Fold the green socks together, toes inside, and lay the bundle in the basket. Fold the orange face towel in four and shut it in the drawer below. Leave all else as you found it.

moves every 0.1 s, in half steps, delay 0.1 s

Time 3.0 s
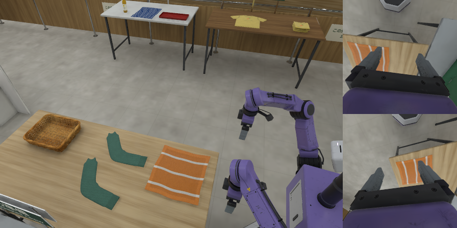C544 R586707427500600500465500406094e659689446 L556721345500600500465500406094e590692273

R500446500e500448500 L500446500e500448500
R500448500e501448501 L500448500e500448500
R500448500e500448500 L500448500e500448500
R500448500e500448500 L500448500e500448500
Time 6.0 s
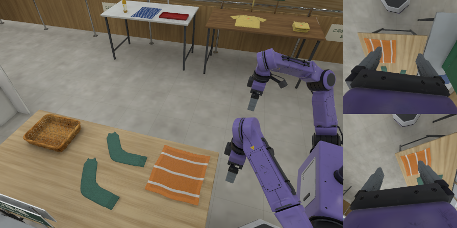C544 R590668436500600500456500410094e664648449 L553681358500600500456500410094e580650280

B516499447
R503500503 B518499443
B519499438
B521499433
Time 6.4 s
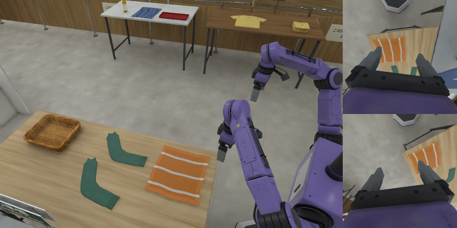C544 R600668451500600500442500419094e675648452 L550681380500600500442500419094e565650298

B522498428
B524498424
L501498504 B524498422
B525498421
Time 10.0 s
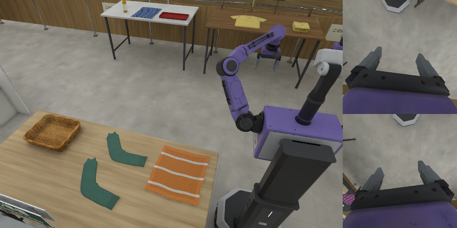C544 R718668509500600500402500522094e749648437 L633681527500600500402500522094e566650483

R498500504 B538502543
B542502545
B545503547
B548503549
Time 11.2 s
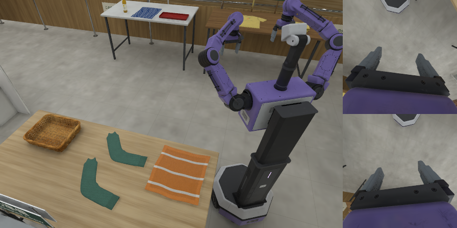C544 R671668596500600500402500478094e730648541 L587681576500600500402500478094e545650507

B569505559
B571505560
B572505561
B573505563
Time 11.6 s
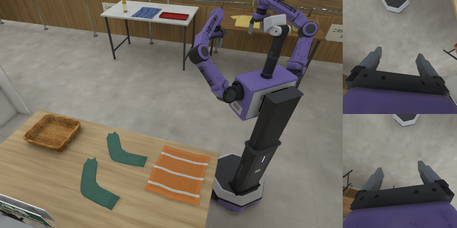C544 R640668627500600500408500461094e709648583 L561681592500600500408500461094e533650516

B573505564
L497500497 B574506565
B575506566
B576506565
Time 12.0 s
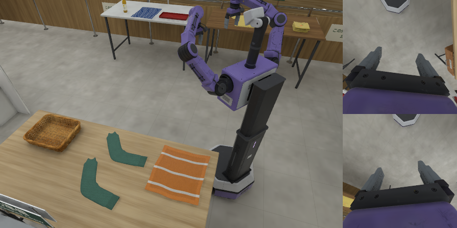C544 R601668654500600500418500443094e677648624 L530681603500600500418500443094e518650523

B577505565
B577505566
B576505566
B576506566
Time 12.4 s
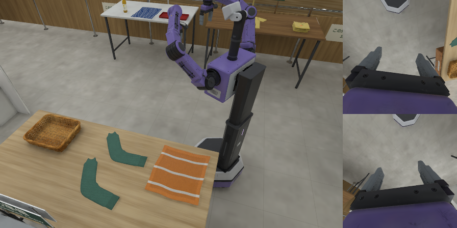C544 R555668672500600500432500427094e636648658 L497681608500600500432500427094e501650527

B576505565
B575505563
B574505563
B574505563
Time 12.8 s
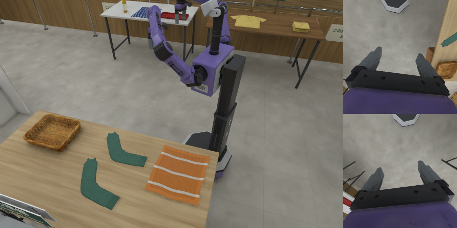C544 R507668680500600500448500414094e589648684 L463681605500600500448500414094e484650527

B573504561
B572504560
B570504560
B568504559
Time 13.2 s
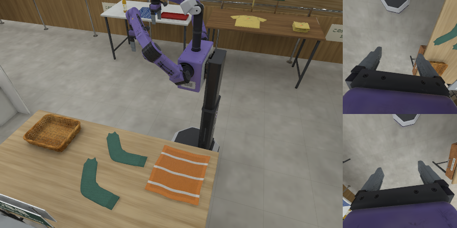C544 R460668678500600500466500406094e539648698 L432681596500600500466500406094e468650524

B567504556
B565503555
B563503553
B561503552
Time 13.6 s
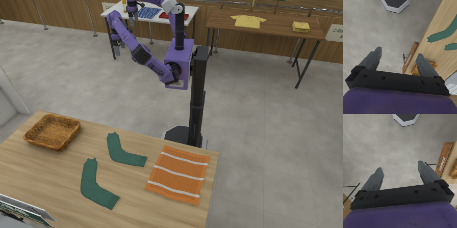C544 R418668669500600500484500401094e492648703 L406681583500600500484500401094e454650518

B559503550
B556502547
B553502545
B551502544
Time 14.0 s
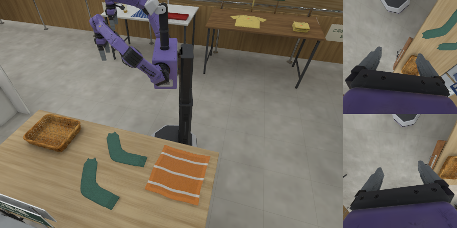C544 R384668654500600500499500400094e451648700 L385681568500600500499500400094e443650511

B549502542
B546502539
B542501536
B539501533
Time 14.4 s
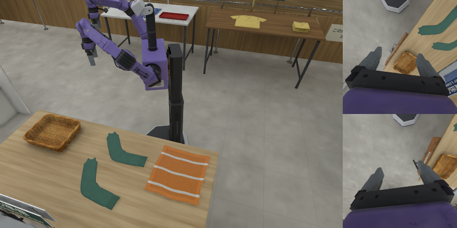C544 R358668638500600500513500401094e417648692 L370681552500600500513500401094e435650504

L504498502 B536501531
B533501529
B529501524
B526500521
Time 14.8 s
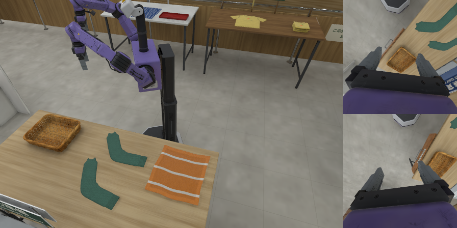C544 R340668625500600500522500402094e393648683 L360681540500600500522500402094e429650498

B522500518
R504498504 L503498503 B519500516
B515500515
B512500512
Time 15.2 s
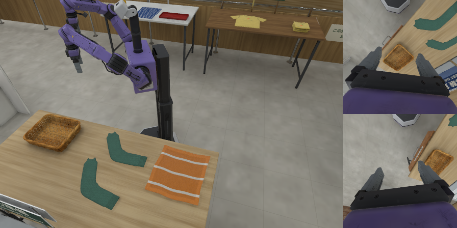C544 R330668616500600500527500404094e379648677 L355681533500600500527500404094e425650494

L501500501 B508500509
B505500505
B502500505
B502500510
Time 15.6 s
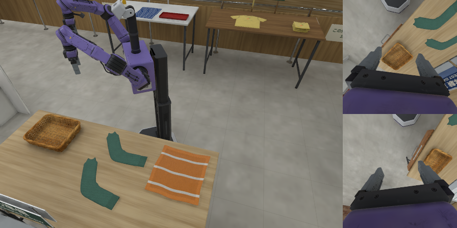C544 R327668613500600500529500404094e373648674 L353681531500600500529500404094e424650493

B505500520
R500500497 B509500531
R496502493 L499502493 B512501540
B515501548
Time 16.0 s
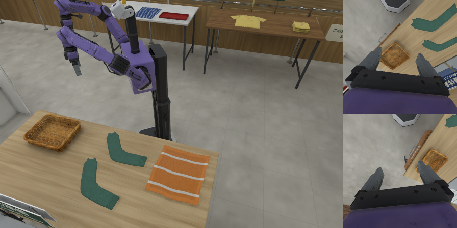C544 R324667605500600500535500407094e367648670 L356681524500600500535500406094e428650491

B517501554
B519501561
R501498499 B521501568
B522502573
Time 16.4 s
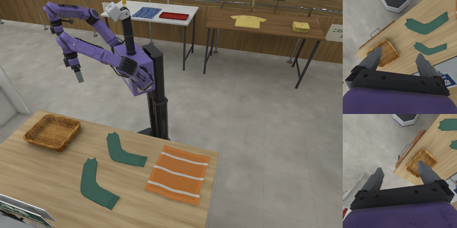C544 R317668580500600500551500414094e350648653 L363681506500600500551500414094e439650487

L502500496 B523502576
B524502578
B524502578
B524502579
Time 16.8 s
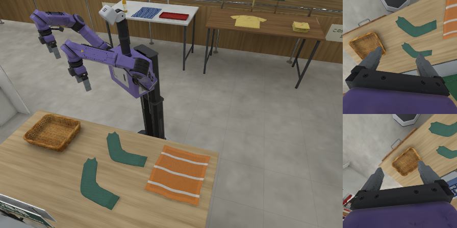C544 R315668546500600500570500429094e330647625 L377681485500600500570500428094e456650485

B523502577
B522502573
B521502568
R501500501 B519502563
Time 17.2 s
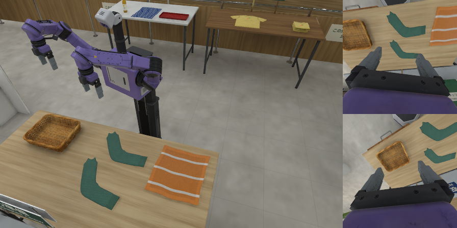C544 R322668514500600500584500446094e318647594 L396681469500600500584500446094e472650486

B517501556
L500500503 B514501547
B511501539
B508501531
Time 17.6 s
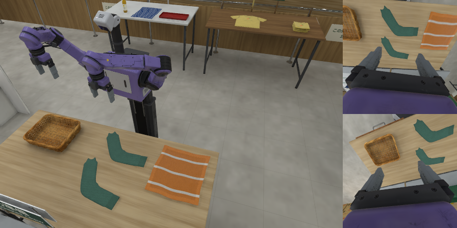C544 R330668493500600500592500460094e313647570 L410681460500600500592500460094e484650489

R500498506 L498498504 B506501521
R498498504 L497498503 B503501510
R496500504
R496500504
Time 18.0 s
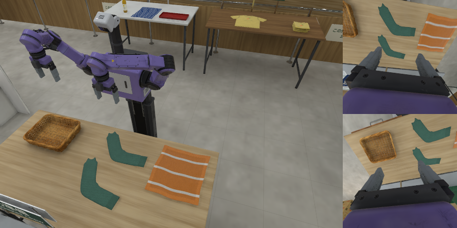C544 R333668487500600500594500465094e313647561 L415681457500600500594500465094e488650491

hold
L500500500
hold
hold
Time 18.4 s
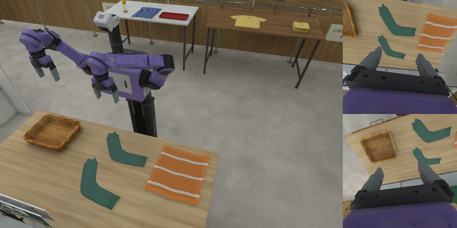C544 R333668487500600500594500465094e313648561 L414681458500600500594500465094e488650491

hold
hold
B500500500
R500502497500498500500
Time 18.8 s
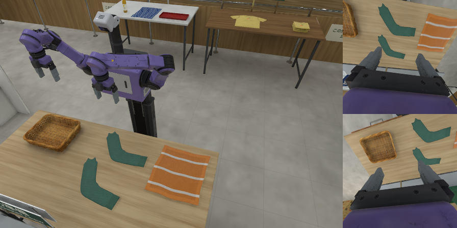C544 R333668487500600500594500465094e313648561 L414681458500600500594500465094e488650491

R500512489501494501500
R501528475503486503500
R500546459504476504500
R501566442507464505500e498522448
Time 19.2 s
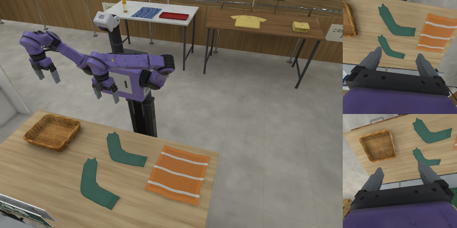C544 R333670485499600501595501470094e312648559 L415681458500600500594500465094e488650491

R502588428507454505500e497532435
R505610417508442503500e498544423
R510632410508434503500e495558415
R515650407508424503500
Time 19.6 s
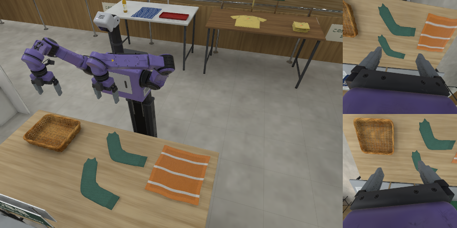C544 R333686472496600505600504498094e312653548 L415681458500600500594500465094e488650491

R521668407507416502500
R528682412507410499500
R536694418507406496500
R546700428506402495500
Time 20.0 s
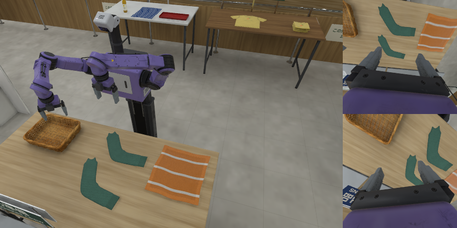C544 R336715456492599508588504546094e311667532 L415681458500600500594500465094e488650491

R554700440503402492500
R560694453499404490500e509626445
R564684466498408489500e512626457
R565672479498414489500e516622467
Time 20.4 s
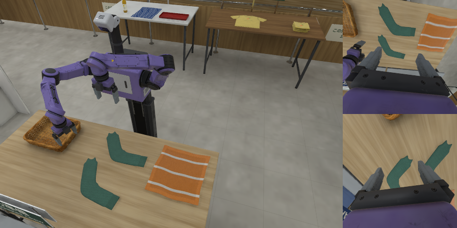C544 R345749446493600506549498587094e313687519 L415681458500600500594500465094e488650491

R561654487495422488500e514608479
R558634493495432488500e516596488
R552610498495444491500e516580494
R542584502496456493500e513564499
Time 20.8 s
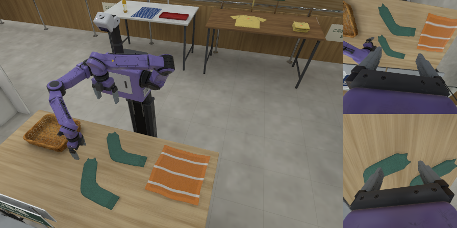C544 R356775443497600503505498600094e316707515 L415681458500600500594500465094e488651491

R530560503496468496500e508544500
R518534502496482496500e501530504
Re498514504
R503504500499498499500
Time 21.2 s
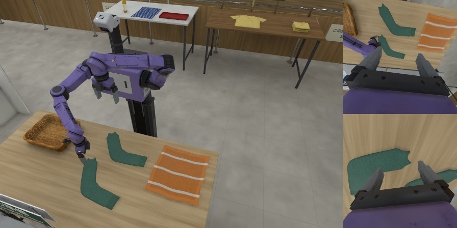C544 R361785444500600500487500599094e318716514 L415681458500600500594500465094e488650491

R500500500
hold
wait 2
L496504493
L488512478500500503500
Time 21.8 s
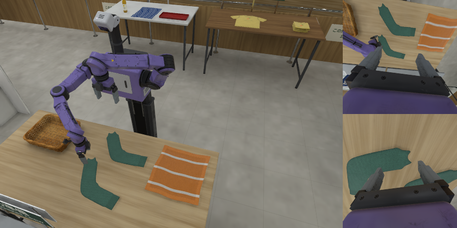C544 R361785444500600500487500599094e318717514 L415681458500600500594500465094e488650491

L478526458498498507500
L469540436497498511500e482532460
L460556415495498513500e478544447
L454574393492498515500e473556438
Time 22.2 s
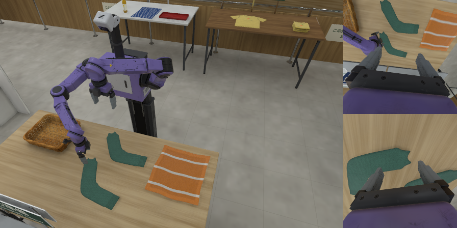C544 R361785444500600500487500599094e318717514 L410686450496600499594503465094e486652487

L449592376489498518500e470566432
L449612362486496518500e471580429
L453630351484496518500e469594428
L460650347481498518500e470604432
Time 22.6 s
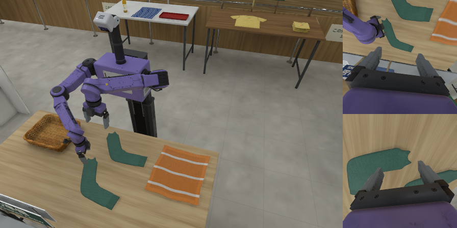C544 R361785444500600500487500599094e318717514 L401702429487599494594511467094e480663476

L471668344478498515500e474616439
L485680351475500512500e478622450
L500690361473500506500e482626460
L515692378472502502500e487624471
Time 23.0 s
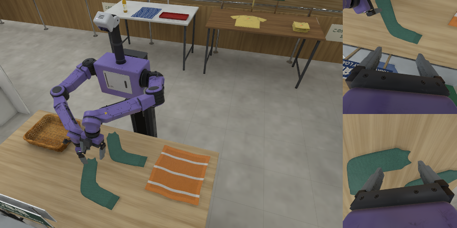C544 R361785444500600500487500599094e318717514 L396731403479596483593514466094e474682465

L526690398472502499500e492620480
L535680417475504496500e498610489
L540664437478506493500e497598497
L542642454482506492500e499584501
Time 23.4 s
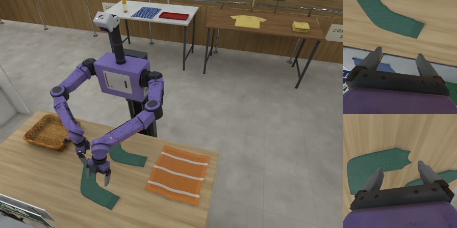C544 R361785444500600500487500599094e318717514 L400763386479593470592508462094e471702461

L537616469485506492500e503566506
L529586481489504494500e501550504
L519552488492504497500e503532503
L509524495
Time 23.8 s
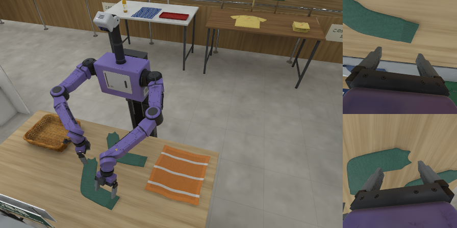C544 R361785444500600500487500599094e318717514 L406782380482591463591501459094e471715462

L504508499
L501502501499500499500
hold
hold
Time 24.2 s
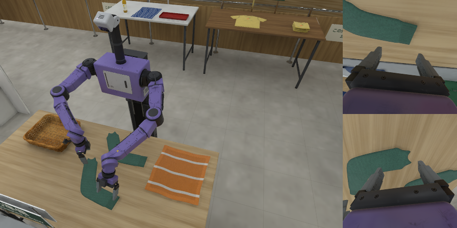C544 R361785444500600500487500599094e318717514 L407784380482591462591500458094e472717462

R500504500 L500502500
R501522501 L500520500
R504546502500500500483 L501546501500500500483
R507572502 L504574502
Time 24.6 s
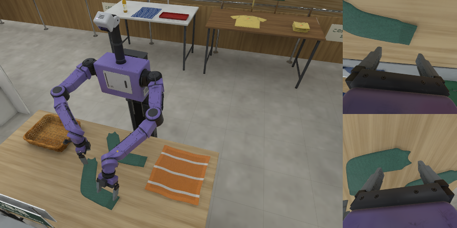C544 R361787444500600500487500599089e318717514 L407786380483591462591500458094e471717462

R508590500500502500472 L507590502500502500460
R506586500e523546501 L506586503500502500473
R504570499500500500495 L503570503500502500493
R502544496 L496542504
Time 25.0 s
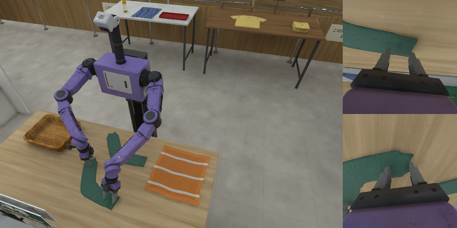C544 R362802444500600500487500599044e322723514 L408800380482591462591500458045e468723463

R502520493500500500490 L491520505500500500490
R500506489 L487506507
R501506486500500500490 L487506507500500500490
R501506483 L486506505
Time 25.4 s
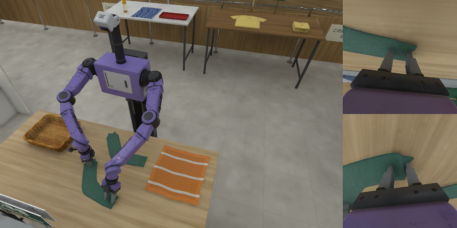C544 R363805443500600500487500599025e324726513 L406803381482591462590500457026e465725464

R502506485500500500490 L486506505500500500490
R502506485 L484506506e494510503
R501506486500500500493 L486506505501500501492e494510503
R500504489500500500493 L490506504501500501492
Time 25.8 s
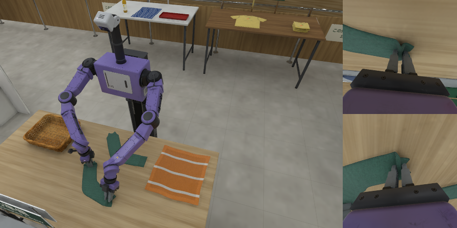C544 R363805440500600500487500599005e327726512 L404803382482590461590500457005e464725464

R500504494500500500495 L496504501500500500495
L497504500
R499504499
L499504499503500500500
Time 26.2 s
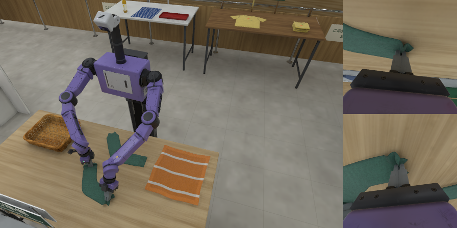C544 R363805439500600500487500599003e328726512 L403803382482590461590500457003e464726464

hold
hold
hold
L500504500500500500500
hold
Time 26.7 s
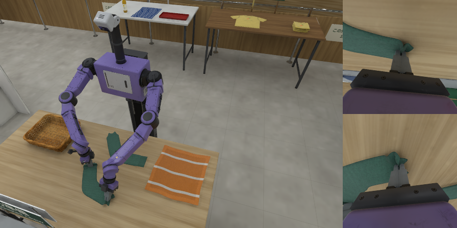C544 R363805439500600500487500599003e328726512 L403803382482591462590500457003e464726464

hold
L499504499
hold
hold
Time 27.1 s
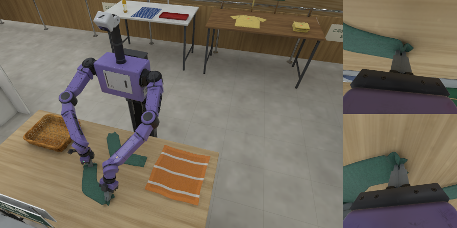C544 R363805439500600500487500599003e328726512 L403803382482591462590500457003e464726464

R502484509 L505482512500498500500
R508462520500498500500 L512460527500496500500
R517440542500494500500e450468511 L527442554500494500500
R527432565500492500500e443468517 L540438580500492500500
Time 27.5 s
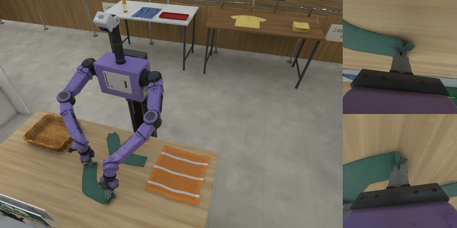C544 R364801441500600499487501599003e326725512 L404800385483590461591500459003e468724463

R536446586503490500500e444472522 L552454601501492501500e618462514
R541466601503490500500e450478522 L557474613503490500500e612472525
R544484607503490500500e458484522 L560492616503490500500e603482530
R545496611503490500500e464490520 L560498616501490499500e592486535
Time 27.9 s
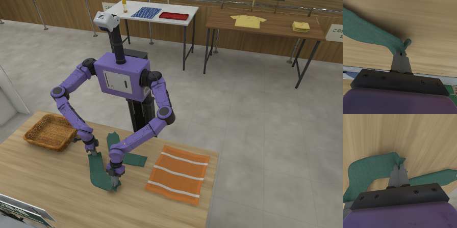C544 R370793455500600499481501598003e316720516 L413792402484590460593500463003e487717464

R545498611503490500500e472492517 L561500617501492499500e590486539
R545500614503492500500e478494515 L561500620501492499500e586490543
R546500612500492500500e483496511 L561500620500492500500e581492550
R543502609500492500500e488498508 L560502616500490500500e574496551
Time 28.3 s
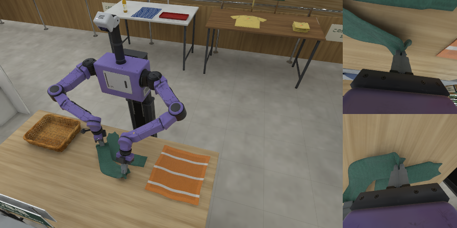C544 R378792474500600500476500597003e311718519 L424792421486590460595500468003e504714471

R542512602501490499500e496506504 L559506612501490499500e567498552
R536524589503490500500e501514501 L555512607501490499500
R528540572503492500500 L547528593501492499500
R523548555500494500500 L538542574500492500500
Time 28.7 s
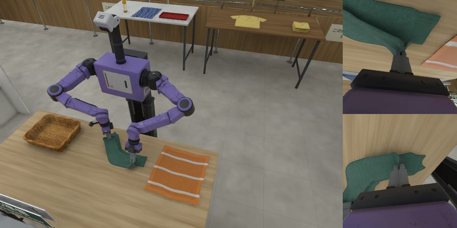C544 R386795491500600500471500596003e309719520 L434794440489590459596500473003e516714479

R517552539500494500500 L526550552
R510546526 L518550535500496500500
R503532519501496499500 L515534519
R498516515500498500514e495514507 L515518508500498500514
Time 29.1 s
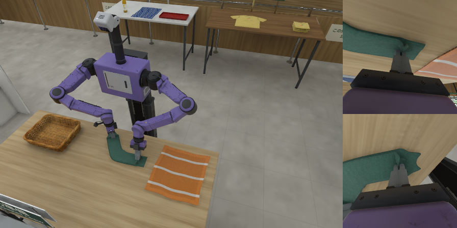C544 R388803497500600500468500595003e311723520 L439802449490590459597500476003e520716483

R496504517 L517506501
R494502517500500500514 L519504497503498500513
R494502517 L519502494
R494502514500500500512 L519502494501500499512
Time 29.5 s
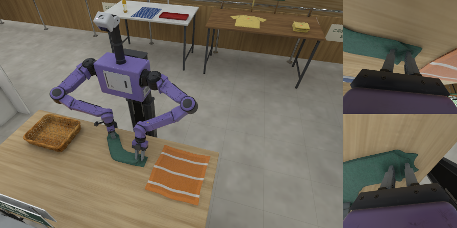C544 R388804500500600500468500595029e311725521 L442803449490591459597500477029e521716485

R495502515 L519502494
R494498514500500500511 L517500495501500499512
R494480514 L513492496509500498500
R494460511e487478504 L510482496519500497500
